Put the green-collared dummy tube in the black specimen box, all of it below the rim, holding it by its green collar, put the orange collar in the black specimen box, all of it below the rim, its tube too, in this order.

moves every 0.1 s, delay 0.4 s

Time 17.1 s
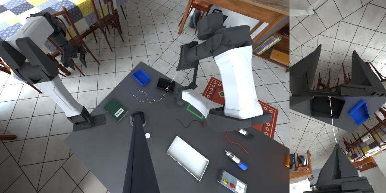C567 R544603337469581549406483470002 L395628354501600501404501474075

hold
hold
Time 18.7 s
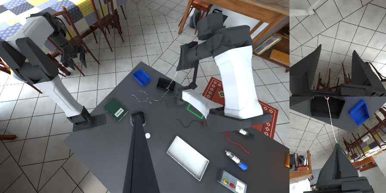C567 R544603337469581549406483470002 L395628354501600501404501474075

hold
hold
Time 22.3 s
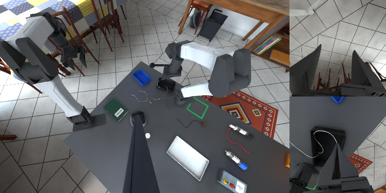C567 R532645345498600502487498599002 L395628354501600501404501474075

R515504493492514491500
hold
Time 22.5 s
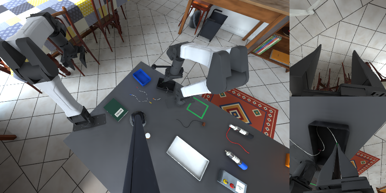C567 R535648344501600495491505599002 L395628354501600501404501474075

hold
hold
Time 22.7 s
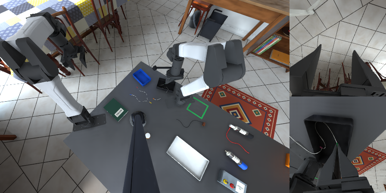C567 R539651340509598482499518598002 L395628354501600501404501474075

R502500499
hold
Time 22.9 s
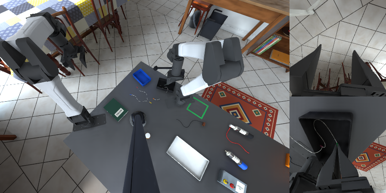C567 R541652340512597478506522597002 L395628354501600501404501474075

R502500500500501498510
R502500500500501498508
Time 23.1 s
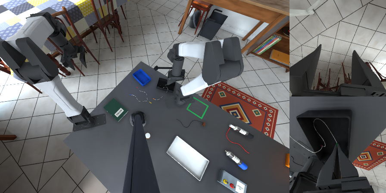C567 R542652339512596476509523597002 L395628354501600501404501474075

hold
hold
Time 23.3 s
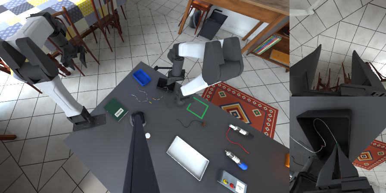C567 R542652339512596476510523597002 L395628354501600501404501474075

R502499500500500499500
R502491500500493501500
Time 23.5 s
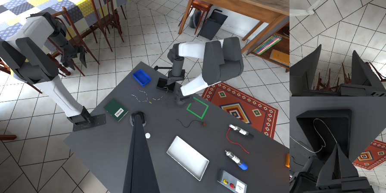C567 R542652339512596476510523597002 L395628354501600501404501474075

R502481500501484504500
R501467498502471507500
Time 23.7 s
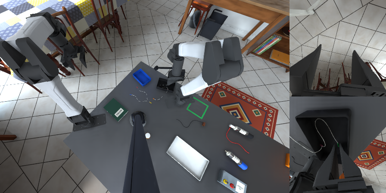C567 R542652339513596476510522597009 L395628354501600501404501474075

R500458493502459509509
R494460484501449510500
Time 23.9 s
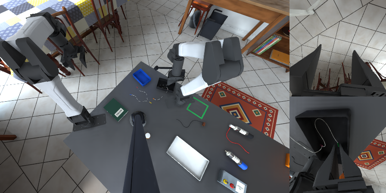C567 R542652339513596476510522597009 L395628354501600501404501474075

R488468474499443509500
R482480466499439507500
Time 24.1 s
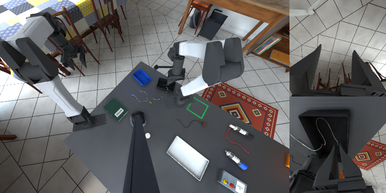C567 R542649341512597479505520598009 L395628354501600501404501474075

R478488463499439507500
R476492463500439507500
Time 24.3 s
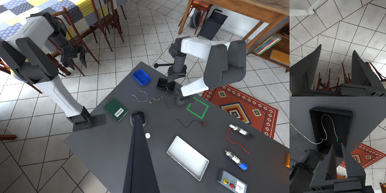C567 R541643342510598485487516598018 L395628354501600501404501474075

R475494464501440507500
R475496465501441507500
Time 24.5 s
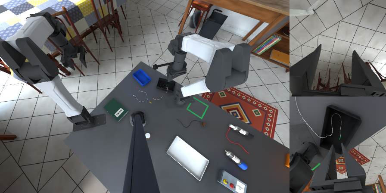C567 R538638339509599489461514591018 L395628354501600501404501474075

R474497466501442507500
R473499468500443507500
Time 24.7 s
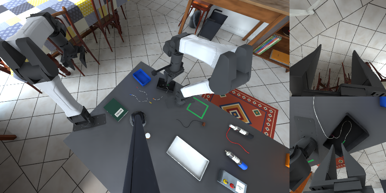C567 R536637335510599491441513580018 L395628354501600501404501474075

R472501469500443507500
R472505472499443506500
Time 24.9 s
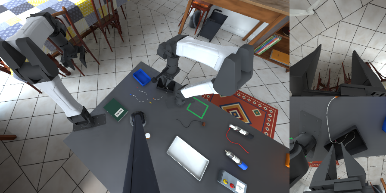C567 R531636328509600495416510553018 L395628354501600501404501474075

R473510475499443506500
R477518482499444505500
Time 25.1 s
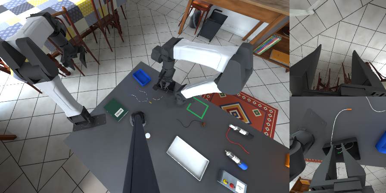C567 R528636324508600497406508533018 L395628354501600501404501474075

R481525490499446505500
R486527497499453505500
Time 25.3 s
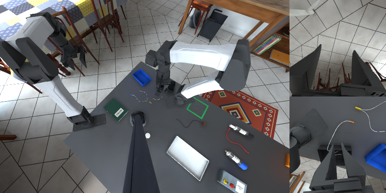C567 R524636318505600500400505499018 L395628354501600501404501474075

R489525502499461505500
R491517503499472504500
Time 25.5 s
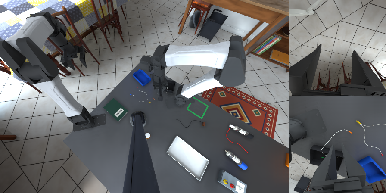C567 R520637313504600500404504472018 L395628354501600501404501474075

R492510503
hold
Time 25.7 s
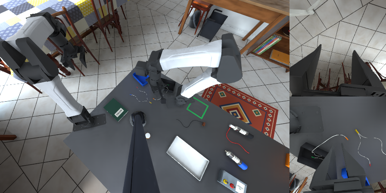C567 R519640312504600500411504454018 L395628354501600501404501474075

hold
R492503500499492502500
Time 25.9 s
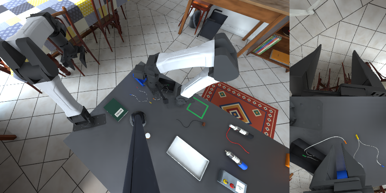C567 R518644311503600500424502435018 L395628354501600501404501474075

R488506500499489501500
R486510500499488501500
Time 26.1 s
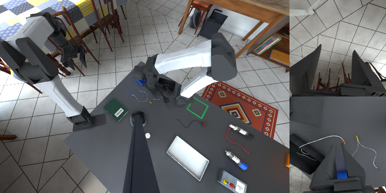C567 R517646312502600500430501428018 L395628354501600501404501474075

R486514501499490502500
R488516501500493502500
